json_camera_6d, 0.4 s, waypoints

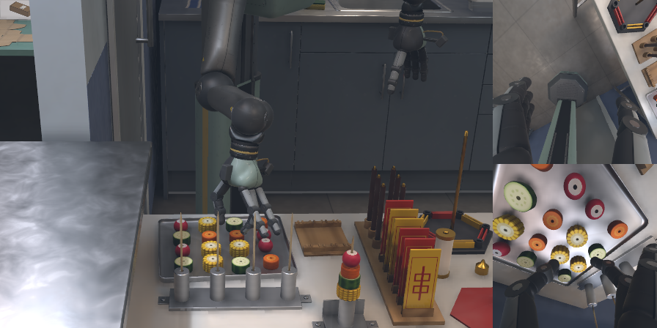R -29 126 1615, -15 97 21, 76 25 -60, 48, tips 0 -34 145, 23 101 130, 0 32 147, -23 102 129. L 402 -213 1918, -2 91 41, -57 32 -75, 126, tips 0 76 145, 23 -74 147, 0 -74 147, -23 -74 147. Base. Camera 855, 2 -91 -41
{"right": {"position": [-0.029, 0.126, 1.615], "rotation": [0.628, -0.072, 0.775, 0.764, 0.248, -0.595], "gripper": 0.048, "thumb": [0.000, -0.034, 0.145], "index": [0.023, 0.101, 0.130], "middle": [0.000, 0.032, 0.147], "ring": [-0.023, 0.102, 0.129]}, "left": {"position": [0.402, -0.213, 1.918], "rotation": [0.819, 0.251, -0.515, -0.573, 0.321, -0.754], "gripper": 0.126, "thumb": [0.000, 0.076, 0.145], "index": [0.023, -0.074, 0.147], "middle": [0.000, -0.074, 0.147], "ring": [-0.023, -0.074, 0.147]}, "base": [0.000, 0.000, 0.000]}

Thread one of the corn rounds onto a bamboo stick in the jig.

{"right": {"position": [-0.018, 0.123, 1.620], "rotation": [0.537, -0.188, 0.822, 0.837, 0.237, -0.493], "gripper": 0.049, "thumb": [0.000, -0.035, 0.144], "index": [0.023, 0.104, 0.128], "middle": [0.000, 0.033, 0.147], "ring": [-0.023, 0.102, 0.130]}, "left": {"position": [0.402, -0.213, 1.918], "rotation": [0.819, 0.250, -0.516, -0.573, 0.320, -0.754], "gripper": 0.126, "thumb": [0.000, 0.076, 0.145], "index": [0.023, -0.074, 0.147], "middle": [0.000, -0.074, 0.147], "ring": [-0.023, -0.074, 0.147]}, "base": [0.000, 0.000, 0.000]}
